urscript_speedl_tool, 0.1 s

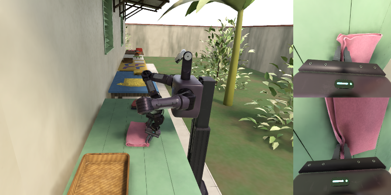R 38 805 1455, -39 92 0, -92 -39 3, 10. L 32 805 1198, -38 92 2, -92 -38 3, 9. Base. Camera 1625, 1 35 94, 100 -3 0

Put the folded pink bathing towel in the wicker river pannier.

speedl(in_tool([-0.002, 0.041, -0.036, 0.00, 0.00, 0.00]), a=5) # right
rq_move(242) # right
speedl(in_tool([-0.002, 0.041, -0.036, 0.00, 0.00, 0.00]), a=5) # left
rq_move(244) # left
set_base([0.000, 0.000, 0.00])
